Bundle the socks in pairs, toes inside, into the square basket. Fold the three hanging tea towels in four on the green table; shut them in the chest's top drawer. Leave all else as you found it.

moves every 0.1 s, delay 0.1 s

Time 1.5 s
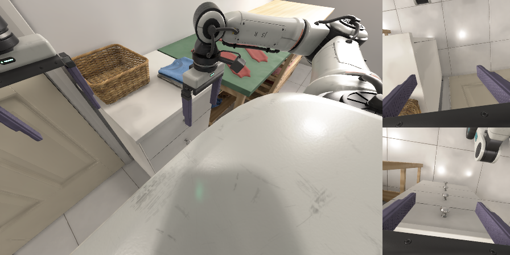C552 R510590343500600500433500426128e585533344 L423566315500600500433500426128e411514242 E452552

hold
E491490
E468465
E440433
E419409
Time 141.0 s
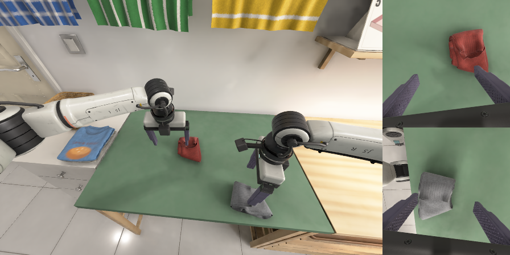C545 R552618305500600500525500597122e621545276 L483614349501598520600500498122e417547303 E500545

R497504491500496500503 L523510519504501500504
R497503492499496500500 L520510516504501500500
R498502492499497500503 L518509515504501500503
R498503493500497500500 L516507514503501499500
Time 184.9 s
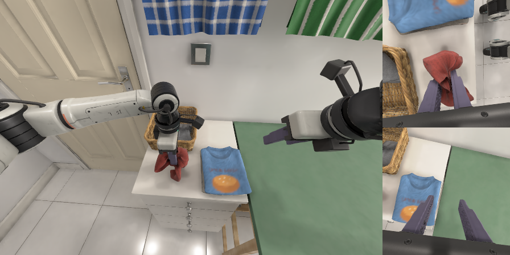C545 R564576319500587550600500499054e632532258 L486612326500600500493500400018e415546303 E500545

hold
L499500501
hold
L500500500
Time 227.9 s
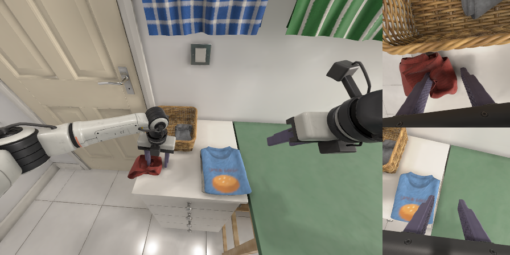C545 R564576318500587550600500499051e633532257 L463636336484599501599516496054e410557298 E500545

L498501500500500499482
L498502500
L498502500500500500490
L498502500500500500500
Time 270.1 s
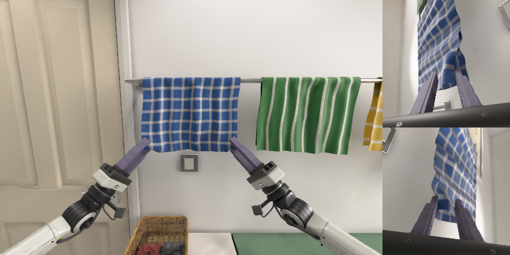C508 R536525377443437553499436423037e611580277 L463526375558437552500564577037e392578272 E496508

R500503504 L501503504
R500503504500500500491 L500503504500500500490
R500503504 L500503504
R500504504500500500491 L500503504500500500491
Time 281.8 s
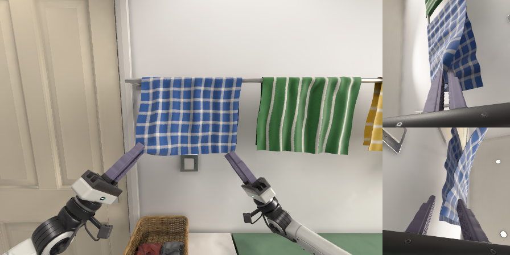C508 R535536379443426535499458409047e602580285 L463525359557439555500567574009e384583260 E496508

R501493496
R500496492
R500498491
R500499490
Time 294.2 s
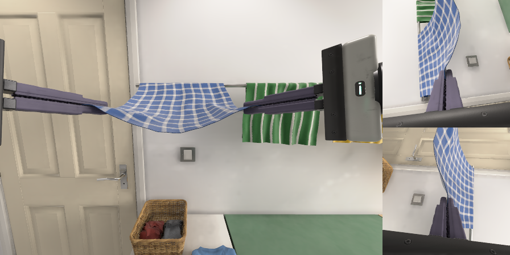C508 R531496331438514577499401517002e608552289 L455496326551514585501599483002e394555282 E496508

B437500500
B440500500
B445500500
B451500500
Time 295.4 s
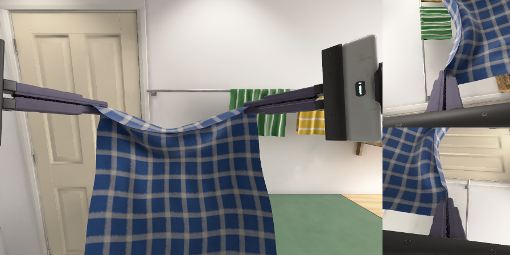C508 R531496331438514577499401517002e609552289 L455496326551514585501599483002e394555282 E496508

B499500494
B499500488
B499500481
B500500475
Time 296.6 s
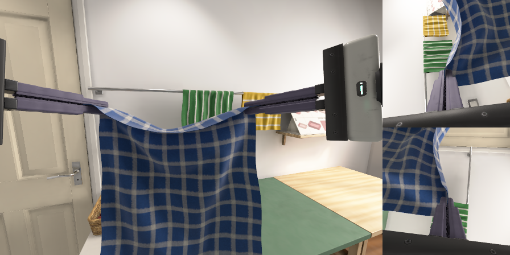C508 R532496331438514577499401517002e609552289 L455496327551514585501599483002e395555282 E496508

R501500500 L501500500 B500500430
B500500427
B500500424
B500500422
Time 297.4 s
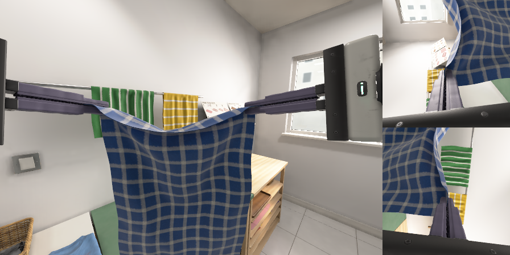C508 R532496331438514577499401517002e609552289 L456496327551514585501599483002e395555282 E496508

B500500418
B500500418
B500500419
B500500421
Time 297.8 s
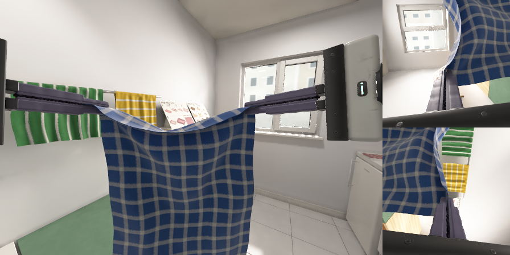C508 R532496331438514577499401517002e609552289 L456496327551514585501599483002e395555282 E496508

B500500424
B500500426
B500500429
B500500432
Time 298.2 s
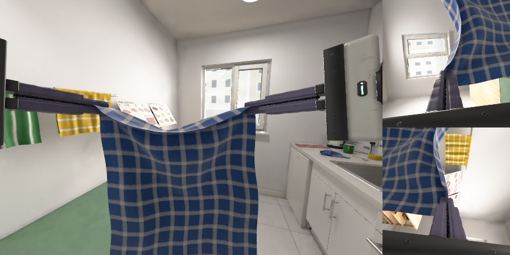C508 R532496331438514577499401517002e609552289 L456496327551514585501599483002e395555282 E496508

B500500436
B500500440
B500500445
B500500450
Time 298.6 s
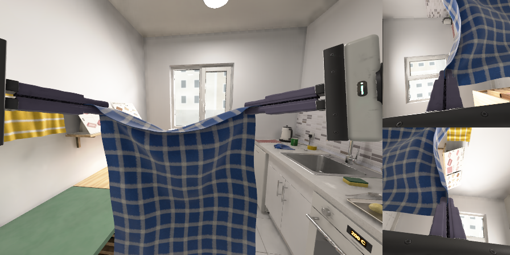C508 R532496331438514577499401517002e609552289 L456496327551514585501599483002e394555282 E496508

L499500499 B500500455
R499500500 B500500461
B500500467
B500500472
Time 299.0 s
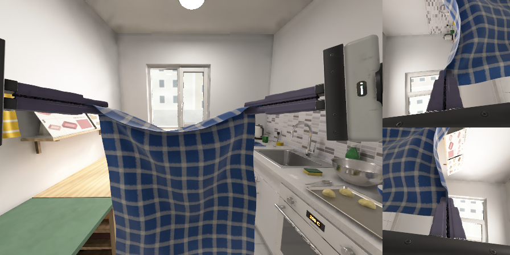C508 R532496331438514577499401517002e609552289 L455496326551514585501599483002e394555282 E496508

B500500478
L499500500 B500500485
R499500500 B500500492
B501500497
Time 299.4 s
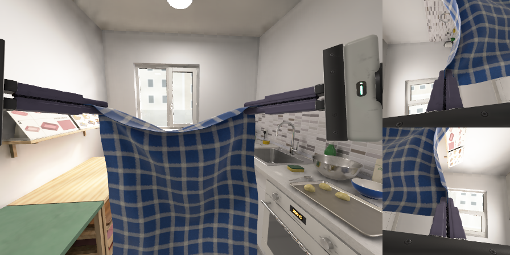C508 R531496331438514577499401517002e609552289 L455496326551514585501599483002e394555282 E496508

B506500500
B515500500
B525500500
B534500500
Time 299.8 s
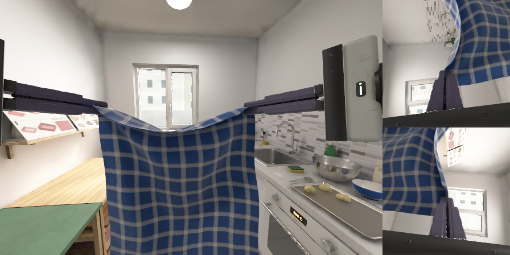C508 R531496331438514577499401517002e609552290 L455496326551514585501599483002e394555283 E496508

B542500500
B549500500
B555500501
B559500501
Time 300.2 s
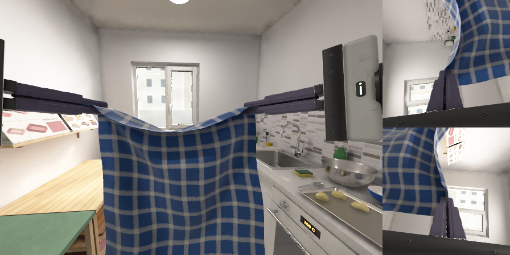C508 R531496331438514577499401517002e609552289 L455496326551514585501599483002e394555282 E496508

B563500501
L500500500 B566500500
B567500500
B567500501
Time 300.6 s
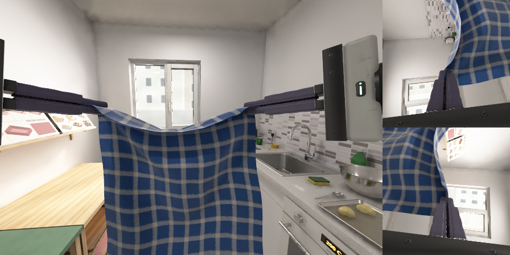C508 R531496331438514577499401517002e609552289 L455496326551514585501599483002e394555282 E496508

B565500501
B562500500
B558500500
R500499499 B553500501
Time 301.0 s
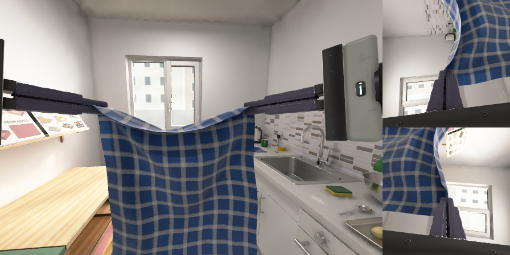C508 R531496331438514577499401517002e609552289 L455496326551514585501599483002e394555282 E496508

B546500501
B539500500
B531500500
B522500500
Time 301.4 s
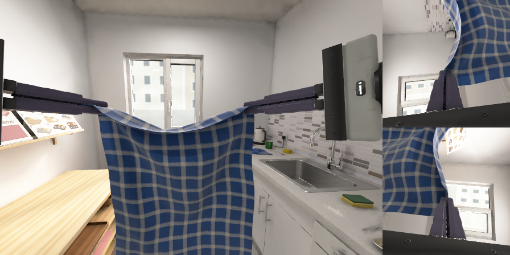C508 R531496331438514577499401517002e609552289 L455496326551514585501599483002e394555282 E496508

B512500500
B504500501
B500500505
B500500511
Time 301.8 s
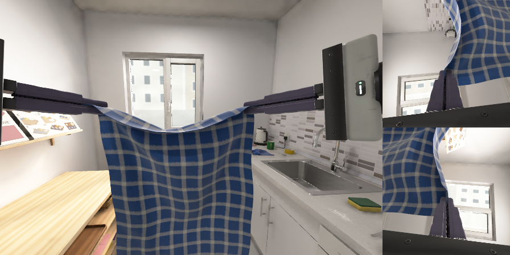C508 R531496331438514577499401517002e608552289 L455496326551514585501599483002e394555282 E496508

B500500517
B500500524
R499500500 L499500499 B500500531
B501500537
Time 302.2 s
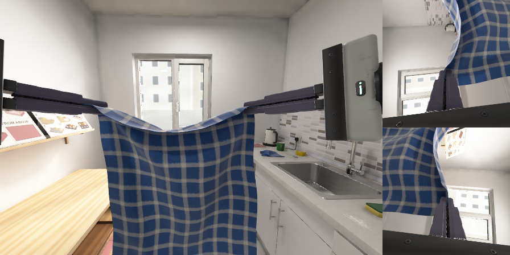C508 R531496331438514577499401517002e608552289 L455496326551514585501599483002e394555282 E496508

B501500543
B500500548
B500500554
B500500559
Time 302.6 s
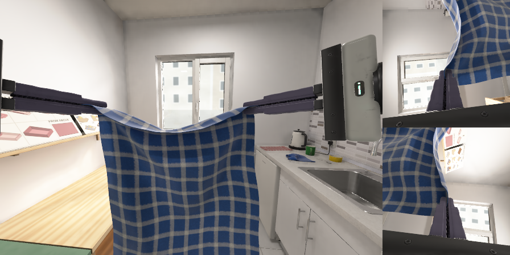C508 R531496331438514577499401517002e608552289 L455496326551514585501599483002e394555282 E496508

R499500500 L499500500 B500500563
B500500567
B500500571
B500500574
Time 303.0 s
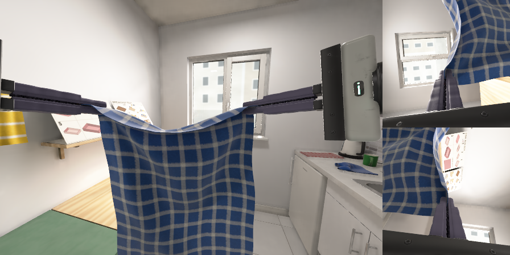C508 R531496331438514577499401517002e608552289 L455496326551514585501599483002e394555282 E496508

B500500577
B500500579
B500500580
B500500581
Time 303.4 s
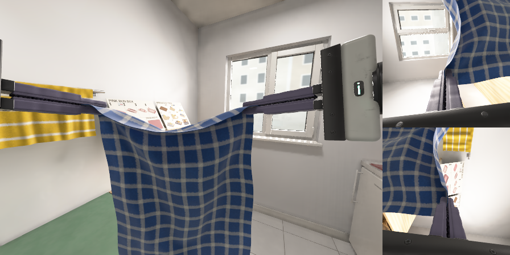C508 R531496331438514577499401517002e608552289 L455496326551514585501599483002e394555282 E496508

R500500500 B500500582
B500500582
L499500500 B500500582
B500500581
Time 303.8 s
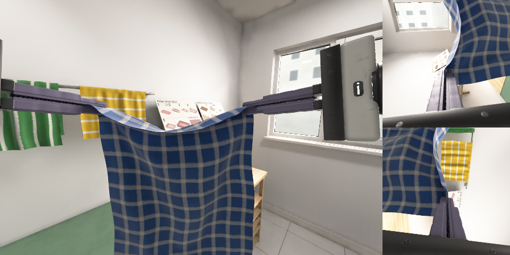C508 R531496331438514577499401517002e608552289 L455496326551514585501599483002e394555282 E496508

B500500579
B500500576
B500500573
B500500570
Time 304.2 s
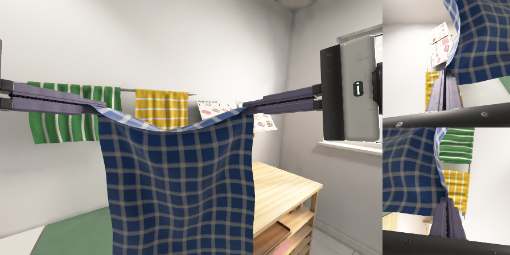C508 R531496331438514577499401517002e608552289 L455496326551514585501599483002e394556282 E496508

B500500567
L501500500 B500500563
B500500558
B500500553
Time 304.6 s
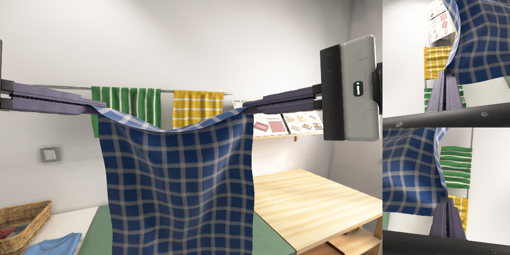C508 R531496331438514577499401517002e608552289 L455496326551514585501599483002e394555282 E496508

B500500547
B500500541
R501500499 B500500536
L501500500 B500500530
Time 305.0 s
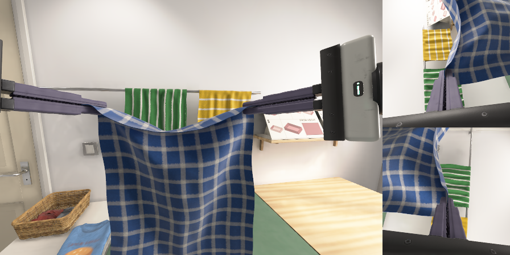C508 R531496331438514577499401517002e608552289 L455496326551514585501599483002e394555282 E496508

R501500500 B500500523
B500500516
R501500500 L501500501 B500500510
hold
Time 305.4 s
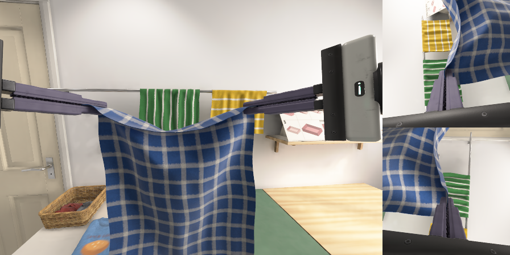C508 R531496331438514577499401517002e609552289 L455496326551514585501599483002e394555282 E496508

hold
hold
R501517499496500500500 L500517499496500500500
R503535498492499499500 L499535498492500499500
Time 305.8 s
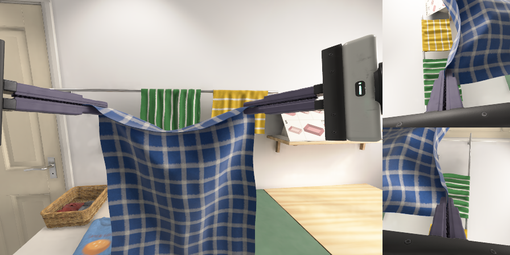C508 R531499331438516577499402519002e609553288 L455499326551516584501598481002e394557282 E496508

R504545498490499499500 L499544497490499499500e485522483
R504548498488499499500 L500548497488499499500e482521479
R504550497488499499500 L500550496488500499500e490525482
R505549497488499498500 L499549497488500499500e496528485
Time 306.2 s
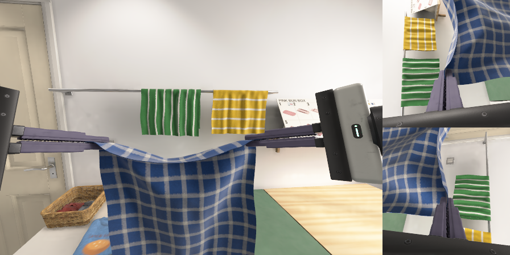C508 R533520330436528572498406535002e614565281 L455520325551528581503594465002e388568274 E496508

R505545498489500498500 L499545498489500499500e498525486
R503539497491500499500 L499538498491500500500e498521487
R502523498494500499500 L499523498494500500500
R501507500
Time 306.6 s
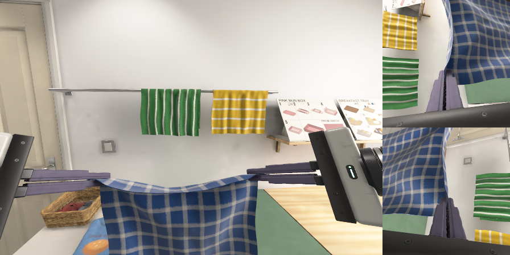C508 R535535329437538567496412546002e617573275 L454535324551538577504588453002e387578268 E496508

hold
hold
E500501
E502514
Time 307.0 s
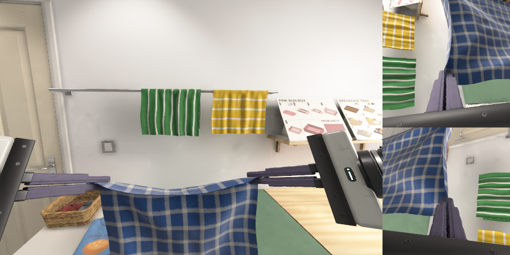C508 R535536329437539567496412547002e617573275 L454536324551539577504588453002e387577268 E496508

E505542
E508575
E511601
E512610
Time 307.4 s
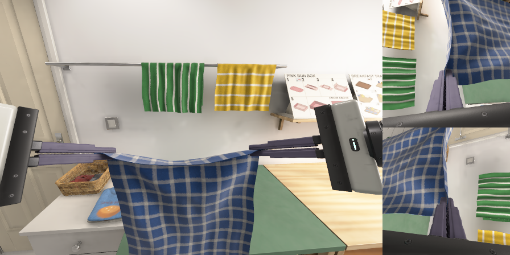C524 R538530329439539569497412547002e618567273 L457530326554539575502588453002e389572273 E498523

E511600
E508572
hold
hold
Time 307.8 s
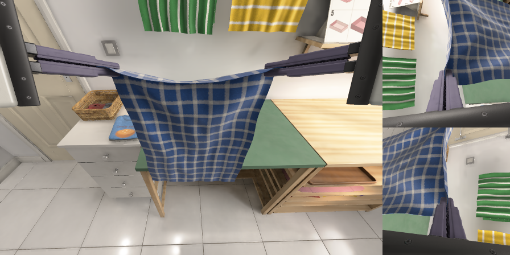C544 R542524331442539572499412547002e620561271 L462524332557539573500588453002e391565282 E500544

hold
hold
hold
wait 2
R496508503 L495509502500499500500
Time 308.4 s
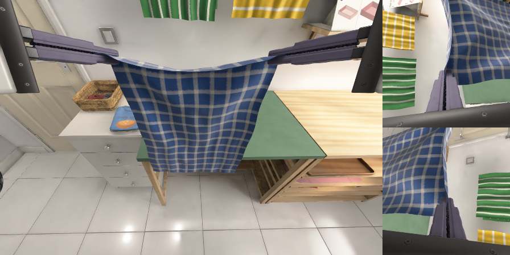C545 R542523331442539572499412547002e620561271 L462523332557539572500588453002e391565282 E500545

R492517506500500501500 L490517503
R490520507 L488520503
R492518507e494516497 L489518503
R495511504 L493511502500499501500
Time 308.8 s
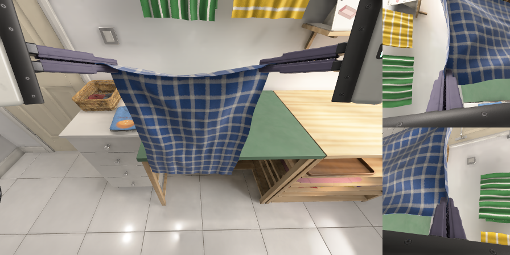C545 R539530334442538572500412547002e618567270 L458530333557538573501588453002e389574274 E500545

R498504501500500500500 L498504501
hold
hold
hold
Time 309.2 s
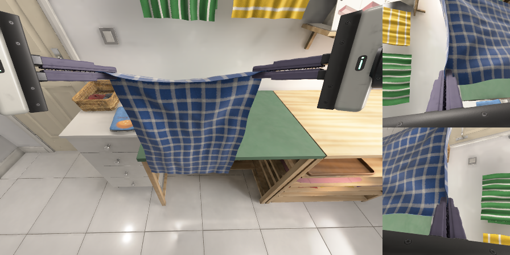C545 R538532335442538572500412547002e617568269 L457532334556539573500588453002e389574273 E500545

B506500501
B519500502
B534500503
B547500503
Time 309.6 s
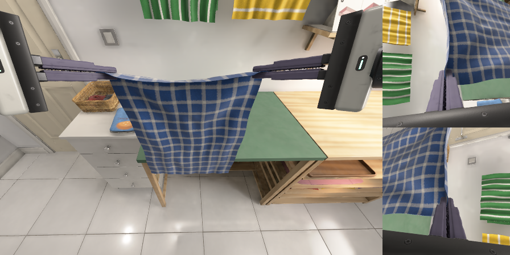C545 R538532335442538572500411546002e617568273 L457532334556538574500589453002e389574276 E500545

B554500504
B555500504
B551500504
B544500503
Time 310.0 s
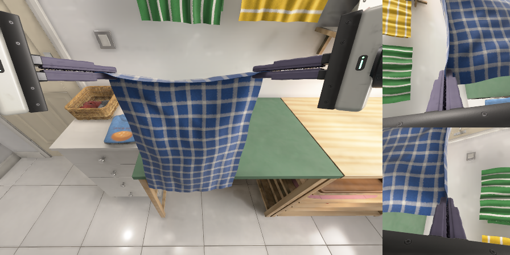C545 R538532334442538572500412547002e617568272 L457532334556539573500588453002e389574276 E500545

B532501503
B517501502
hold
L500498497501500500500
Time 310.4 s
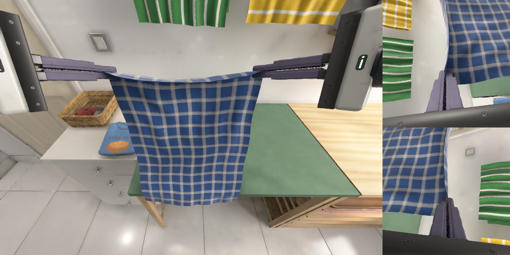C545 R538532334442538572500412547002e617568269 L457533334556539573500588453002e389574273 E500545

hold
hold
hold
hold
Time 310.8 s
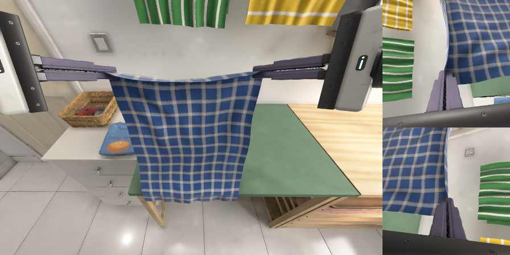C545 R538532334442538572500412547002e617568269 L457532334556538573500589454002e389574273 E500545

hold
R501505508 L501504509
R502509517 L502509517
R503511521499501500500 L502511521499501500500
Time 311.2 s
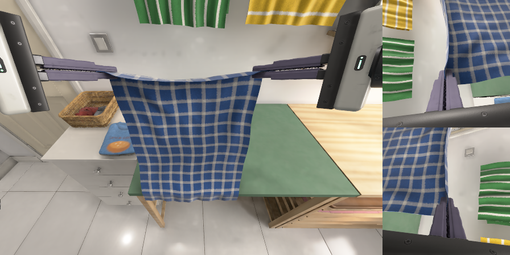C545 R538534337442538572500412547002e617569269 L457534337556539573500588453002e390576273 E500545

R503512521 L502511522
R502513522 L502512523
R503514523 L502513523499500500500
R503514524499501500500 L502514524e509507503
